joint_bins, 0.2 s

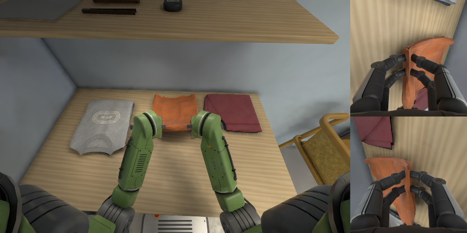R joints -20 -32 56 100 130 119 -24, 473 -100 100, 48 0 -88, -88 0 -48, 3, tips 18 -11 144, 18 8 143, -18 9 143, -18 -10 144. L joints -22 -22 42 108 125 126 -27, 473 87 100, 48 0 -88, 88 0 48, 3, tips 19 10 144, 18 -10 144, -18 -9 144, -18 9 143. Torso joints 655. Base. Head 0 54. Camera 105 0 711, 58 0 -81, 0 -100 0

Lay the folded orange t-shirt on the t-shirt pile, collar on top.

128 127 129 129 127 129 128 0 128 128 128 128 128 128 128 128 128 128 128 128 128 128 129 128 127 129 127 0 128 128 128 128 128 128 128 128 128 128 128 128 128 128 128 128 128 128
